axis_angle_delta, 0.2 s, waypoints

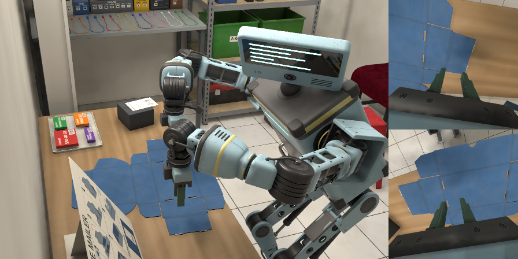R 527 -81 99, 0 0 -100, 7 100 0, 32. L 596 198 94, 0 2 -100, 11 99 2, 37. Base. Camera 914 1155 917, -30 -81 -51, -94 33 3

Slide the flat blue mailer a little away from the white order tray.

right position: 1.5 -5.5 -2.7; rotation: 0.00 0.00 -1.00 2.0; gripper: 0.0
left position: -0.5 -4.4 -2.8; rotation: 0.45 -0.89 0.00 0.5; gripper: 0.0
base: 0.0 0.0 0.0
